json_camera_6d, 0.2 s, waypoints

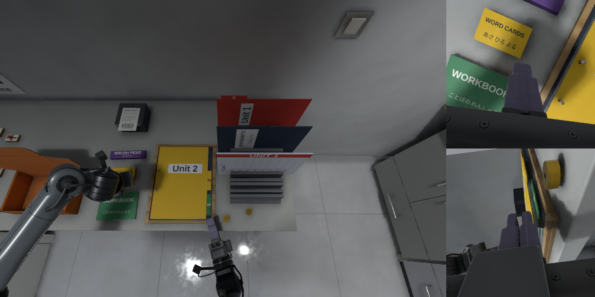R -44 267 766, -30 -86 42, 9 41 91, 6. L -353 110 760, -16 6 98, 96 -21 17, 0. Base. Head 0 66. Camera 844, 0 -41 -91
{"right": {"position": [-0.044, 0.267, 0.766], "rotation": [0.950, -0.308, 0.052, 0.085, 0.415, 0.906], "gripper": 0.006}, "left": {"position": [-0.353, 0.110, 0.760], "rotation": [-0.216, -0.976, 0.020, 0.963, -0.210, 0.172], "gripper": 0.000}, "base": [0.000, 0.000, 0.000], "head": [0.001, 1.148]}

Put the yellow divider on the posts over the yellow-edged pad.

{"right": {"position": [-0.020, 0.261, 0.755], "rotation": [0.931, -0.364, 0.017, 0.128, 0.369, 0.921], "gripper": 0.009}, "left": {"position": [-0.353, 0.110, 0.760], "rotation": [-0.216, -0.976, 0.020, 0.963, -0.210, 0.172], "gripper": 0.000}, "base": [0.000, 0.000, 0.000], "head": [0.001, 1.148]}
